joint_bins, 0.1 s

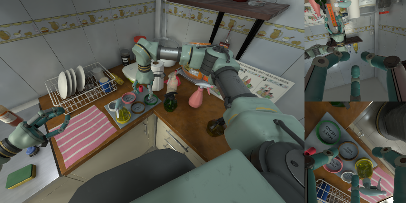R joints 87 33 -88 89 -128 110 75, 548 -176 212, 0 0 -100, -58 82 0, 74, tips 0 -45 147, 39 22 146, -39 22 147. L joints 12 62 -23 116 -45 31 25, 474 197 298, 50 -87 0, 80 46 -38, 26, tips 0 21 146, 18 -11 147, -18 -10 146. Torso joints 498. Base. Head -22 49. Camera 99 -29 671, 61 -25 -75, -38 -92 0

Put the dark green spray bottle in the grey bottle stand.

129 139 127 130 129 127 120 133 128 128 128 128 128 128 128 128 128 128 128 128 128 128 128 128 47 128 128 128 128 128 128 128 128 128 128 128 128 128 128 128
